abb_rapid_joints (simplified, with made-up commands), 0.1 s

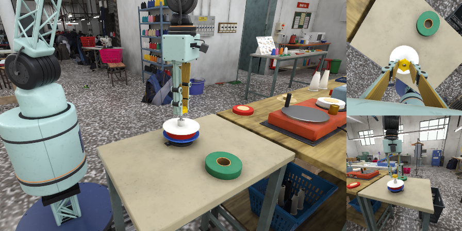R joints 45 22 122 0 36 -166, 454 -429 143, 0 0 -100, -86 -51 0, 40. Torso joints 23. Camera 71 -983 402, 49 77 -40, 85 -53 0
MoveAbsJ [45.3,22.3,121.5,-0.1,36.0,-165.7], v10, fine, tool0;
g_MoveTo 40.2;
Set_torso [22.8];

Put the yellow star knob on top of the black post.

MoveAbsJ [45.3,22.6,121.6,-0.1,35.7,-165.6], v20, fine, tool0;
g_MoveTo 30.6;
